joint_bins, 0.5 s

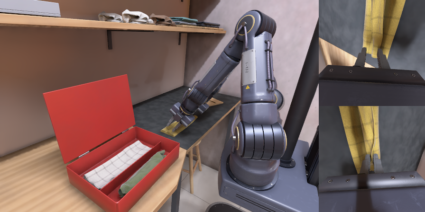R joints 7 28 24 132 -105 35 14, 437 -151 36, 53 0 -85, 85 -1 53, 9. L joints -69 47 -45 124 -40 4 -17, 438 36 38, 53 -1 -85, -85 1 -53, 27. Torso joints 442. Base. Camera 56 736 471, 51 -77 -38, -83 -56 2

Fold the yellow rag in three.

125 112 131 127 167 124 96 73 133 104 141 127 128 154 118 74 128 128 128 128
